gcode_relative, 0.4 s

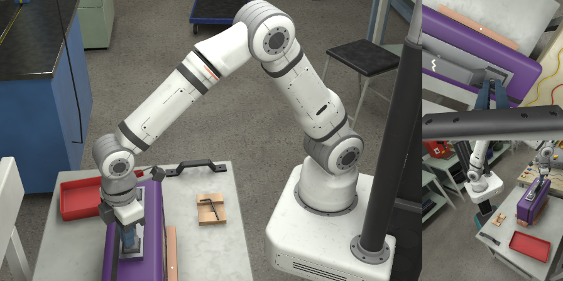R 412 399 975, -1 0 -100, -85 53 1, 9. Base. Camera -68 1035 1793, 32 -74 -59, -92 -39 -2

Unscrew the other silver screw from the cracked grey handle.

G91 G1 X-5.6 Y0.2 Z0.1 A0.2 B-0.2 C47.3 S0.3
